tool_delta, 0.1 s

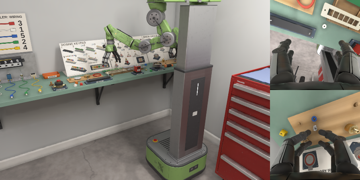R 405 500 2179, -1 100 0, -97 -1 -26, 19, tips 18 -18 147, 18 17 146, -18 17 146, -18 -17 146. L -193 419 1625, 0 100 -1, 67 0 74, 126, tips 18 74 147, 18 -74 147, -18 -74 147, -18 74 147. Base. Camera 1407, 0 38 93, 100 1 0

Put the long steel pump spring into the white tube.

R503500505500500500501t500500500i500500500m500500500r500500500 L500500500 B500500500
